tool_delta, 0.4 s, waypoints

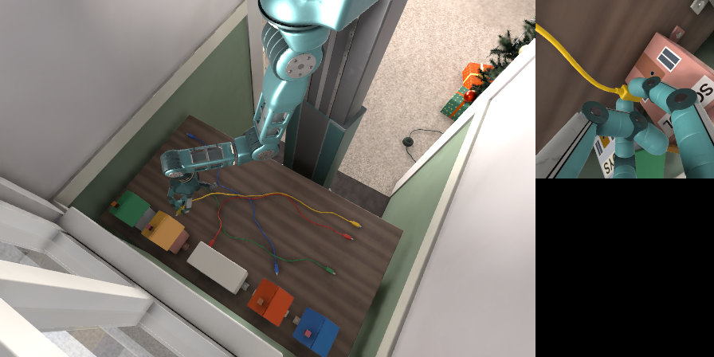R -306 1011 348, -27 86 -44, -45 -52 -73, 21, tips 0 29 106, 12 7 154, -12 7 154. Base. Camera 1083, 0 91 41, 100 1 0

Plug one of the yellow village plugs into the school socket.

R507498512504500499485t500500500i486492492m513492493 B500500500
